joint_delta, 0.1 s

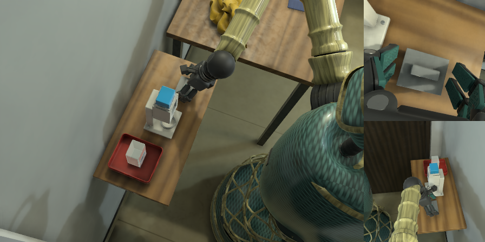R joints 133 49 57 142 80 68 91, 555 -148 40, 45 1 -89, 0 -100 -1, 92. Torso joints 414. Camera 402 462 1193, 9 -38 -92, -93 -35 5

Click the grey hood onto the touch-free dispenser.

R489499492503479495510500
